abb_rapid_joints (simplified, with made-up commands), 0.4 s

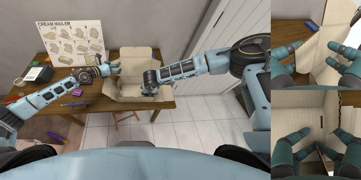R joints 97 21 -126 105 -112 61 4, 458 -89 18, 29 -9 -95, -3 -100 9, 46, tips 18 -19 131, 19 43 131, -19 10 126, -19 -4 125. L joints 38 54 -59 102 -88 11 -100, 575 102 141, 64 -72 -27, -61 -69 38, 40, tips 19 28 113, 19 -28 112, -19 -29 113, -19 28 113. Torso joints 676. Base. Head 0 58. Camera 120 1 581, 53 0 -85, 0 -100 0
T_ROB_R: MoveAbsJ [97.1,21.1,-126.2,105.1,-112.0,60.6,3.7], v10, fine, tool0;
T_ROB_R: g_MoveTo 45.9;
T_ROB_R: Set_thumb [18.5,-19.4,131.5];
T_ROB_R: Set_index [18.6,42.8,131.2];
T_ROB_R: Set_middle [-18.6,9.8,126.0];
T_ROB_R: Set_ring [-18.6,-4.3,124.6];
T_ROB_L: MoveAbsJ [38.3,53.7,-58.7,102.3,-88.0,11.1,-100.2], v10, fine, tool0;
T_ROB_L: g_MoveTo 40.0;
T_ROB_L: Set_thumb [18.7,28.0,112.6];
T_ROB_L: Set_index [18.6,-28.2,112.4];
T_ROB_L: Set_middle [-18.6,-28.9,113.0];
T_ROB_L: Set_ring [-18.6,28.1,112.5];
Set_torso [675.6];
Set_base [0.0,0.0,0.0];
Set_head [0.0,58.0];

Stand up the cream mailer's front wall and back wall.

T_ROB_R: MoveAbsJ [96.1,20.8,-126.9,104.5,-113.6,59.9,4.9], v10, fine, tool0;
T_ROB_R: g_MoveTo 45.8;
T_ROB_R: Set_index [18.6,42.6,131.5];
T_ROB_R: Set_middle [-18.6,-3.9,121.0];
T_ROB_R: Set_ring [-18.6,3.1,122.1];
T_ROB_L: MoveAbsJ [18.0,56.7,-45.2,114.0,-82.1,3.4,-127.7], v300, fine, tool0;
T_ROB_L: g_MoveTo 40.3;
T_ROB_L: Set_thumb [18.7,28.4,112.8];
T_ROB_L: Set_index [18.6,-28.2,112.9];
T_ROB_L: Set_middle [-18.6,-27.8,112.0];
T_ROB_L: Set_ring [-18.6,28.5,113.0];
Set_torso [674.7];
Set_base [0.0,-0.1,0.0];
Set_head [-0.1,57.9];
